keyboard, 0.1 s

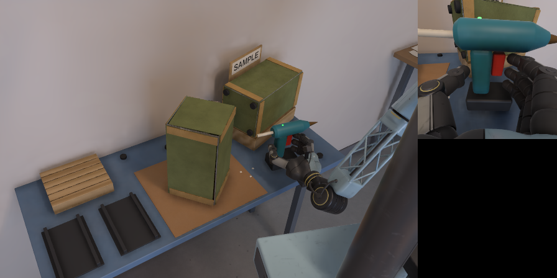R 292 892 1001, -33 8 94, 94 0 33, 69, tips 0 -47 176, 30 45 178, 0 45 178, -30 45 179. Base. Camera 986, 2 65 76, 100 -3 0

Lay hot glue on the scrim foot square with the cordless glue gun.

> w1
